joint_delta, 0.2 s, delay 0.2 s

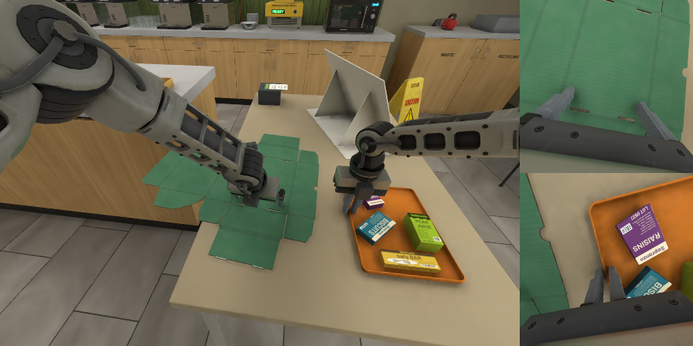R joints 99 35 -125 80 -76 62 46, 510 -234 798, 0 0 -100, -12 -99 0, 11. L joints 108 -4 -146 83 -97 28 84, 548 3 798, 47 -11 -88, -24 -97 0, 110. Torso joints 357. Base. Head 0 40. Camera 124 0 1240, 77 0 -64, 0 -100 0

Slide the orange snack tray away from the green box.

R501503500501500500503490 L489498498491504499493501 B500500500
